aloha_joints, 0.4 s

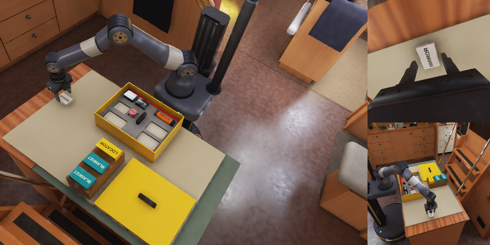R joints 48 64 55 0 61 42, 456 -443 61, -1 0 -100, -100 0 1, 61. Torso joints 553. Base. Camera 985 354 1191, -56 -16 -81, -52 83 19
[0.840, 1.121, 0.954, -0.004, 1.073, 0.730, 0.56, 0.553, 0.000, 0.000, 0.000]

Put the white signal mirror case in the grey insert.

[0.842, 1.157, 0.961, 0.001, 1.025, 0.726, 0.37, 0.553, 0.000, 0.000, 0.000]
